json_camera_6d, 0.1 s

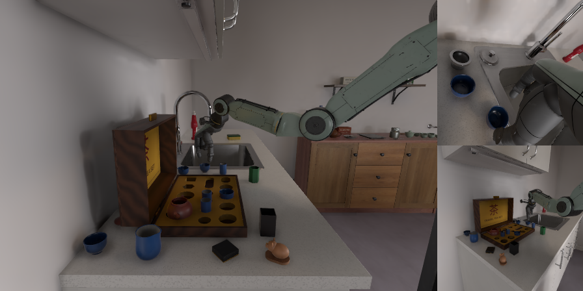R -65 47 1012, 0 97 23, -59 -18 79, 42, tips 20 14 148, 19 98 150, 8 52 89, -13 49 80. Base. Camera 354, 0 -97 -23
{"arm": {"position": [-0.065, 0.047, 1.012], "rotation": [-0.808, 0.136, -0.573, -0.589, -0.183, 0.787], "gripper": 0.042, "thumb": [0.020, 0.014, 0.148], "index": [0.019, 0.098, 0.150], "middle": [0.008, 0.052, 0.089], "ring": [-0.013, 0.049, 0.080]}, "base": [0.000, 0.000, 0.000]}

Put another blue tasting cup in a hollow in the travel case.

{"arm": {"position": [-0.065, 0.050, 1.011], "rotation": [-0.809, 0.136, -0.572, -0.588, -0.191, 0.786], "gripper": 0.042, "thumb": [0.020, 0.014, 0.148], "index": [0.019, 0.099, 0.150], "middle": [0.008, 0.052, 0.089], "ring": [-0.013, 0.049, 0.080]}, "base": [0.000, 0.000, 0.000]}
